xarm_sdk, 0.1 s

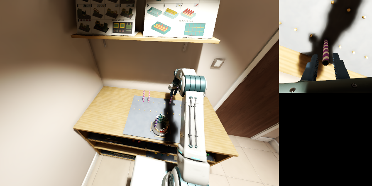R 707 -15 955, 0 -1 -100, -49 87 -1, 28. Base. Camera 6 167 1550, 73 15 -66, 20 -98 0
arm.set_servo_cartesian([707.2, -15.1, 954.9, -179.6, 0.0, -150.6])
arm.set_gripper_position(220)
base.move(0.0, 0.0, 0.0)

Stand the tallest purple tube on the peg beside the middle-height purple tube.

arm.set_servo_cartesian([707.2, -15.1, 948.9, -179.5, 0.1, -150.6])
base.move(-0.2, 0.0, 0.0)
